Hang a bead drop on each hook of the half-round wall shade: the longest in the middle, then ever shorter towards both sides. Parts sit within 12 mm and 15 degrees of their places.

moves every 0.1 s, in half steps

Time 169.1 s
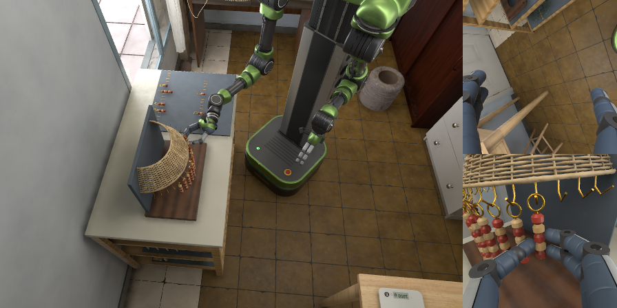C559 R451802449424510435435500576011t500486645i512514647m488514647e542789561 L591829444468585458551553568126t500575645i512426647m488426646e651778524

R497508497
hold
hold
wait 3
R503498503t500501500i500499500m500499500
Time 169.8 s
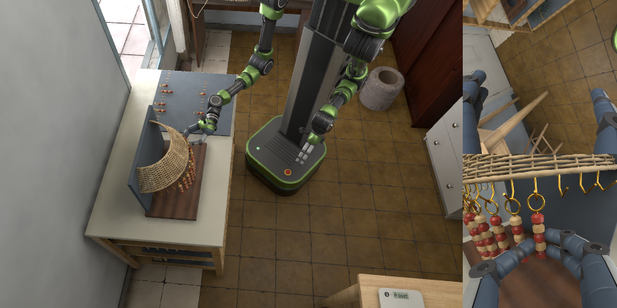C559 R451803449424510435435500576011t500486645i512514647m488514647e541789561 L591829444468585458551553568126t500575645i512426647m488426646e651778524

R506498506t500499500i500499500m500499500
R513498512t500498500i500502500m500502500
R522498520t500498500i500503500m500503500
R539498531
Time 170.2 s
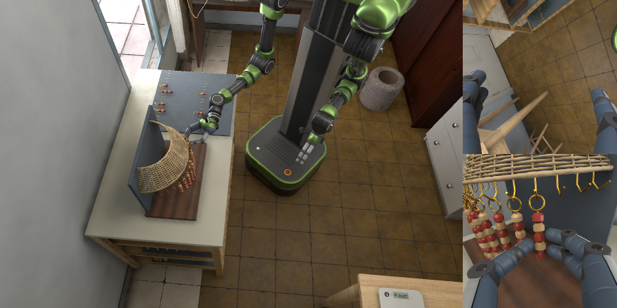C559 R453803451424510435435500576015t500484645i512516647m488516647e543790563 L591829444468585458551553568126t500575645i512426647m488426646e651778524

R548498544501500497500t500498500
R541502566505500490500
R523504581505502479500
R500508594508504469500t500499500
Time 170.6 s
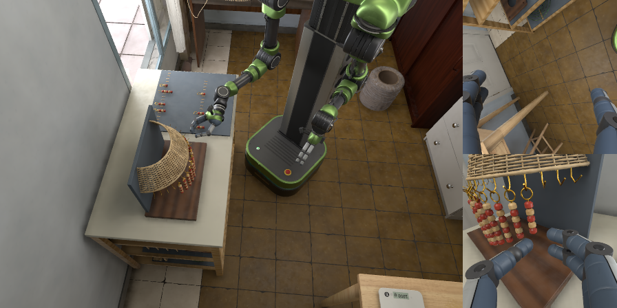C559 R459804463425518436435503576018t500483645i512517647m488517647e551789571 L591829444468585458551553568126t500575645i512426647m488426646e651778524

R481512600510506462500
R466514601513508459500
R457516600514512457500
R450516599515514459500
